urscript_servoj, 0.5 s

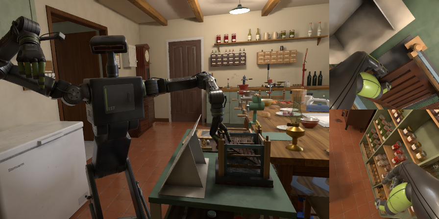R joints 10 116 26 110 111 -79 30, 376 -358 487, 0 0 -100, 100 0 0, 22, tips 15 21 124, 15 72 125, 6 43 74, -10 40 66, -21 39 60. L joints 106 64 -117 100 90 -74 -99, 468 398 166, 47 47 -75, 51 55 66, 1, tips 15 -37 124, 23 -53 125, 7 -54 125, -10 -43 56, -22 -42 51. Torso joints 440. Base. Camera 1206 -386 514, -85 50 -17, 52 86 -4
servoj([0.1748, 2.0284, 0.4451, 1.9225, 1.9341, -1.3728, 0.5209]) # right
rq_move(198) # right
set_thumb([0.015, 0.021, 0.124]) # right
set_index([0.015, 0.072, 0.125]) # right
set_middle([0.006, 0.043, 0.074]) # right
set_ring([-0.010, 0.040, 0.066]) # right
set_little([-0.021, 0.039, 0.060]) # right
servoj([1.8430, 1.1176, -2.0433, 1.7482, 1.5714, -1.2914, -1.7219]) # left
rq_move(252) # left
set_thumb([0.015, -0.037, 0.124]) # left
set_index([0.023, -0.053, 0.125]) # left
set_middle([0.007, -0.054, 0.125]) # left
set_ring([-0.010, -0.043, 0.056]) # left
set_little([-0.022, -0.042, 0.051]) # left
set_torso([0.440])
set_base([0.000, 0.000, 0.0000])

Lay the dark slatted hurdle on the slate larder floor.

servoj([0.1738, 2.0301, 0.4462, 1.9209, 1.9354, -1.3730, 0.5202]) # right
set_middle([0.006, 0.043, 0.075]) # right
servoj([1.7867, 1.0971, -2.1097, 1.7617, 1.5151, -1.1849, -1.6711]) # left
rq_move(255) # left
set_thumb([0.016, -0.042, 0.122]) # left
set_index([0.022, -0.048, 0.123]) # left
set_middle([0.006, -0.052, 0.124]) # left
set_little([-0.022, -0.042, 0.052]) # left
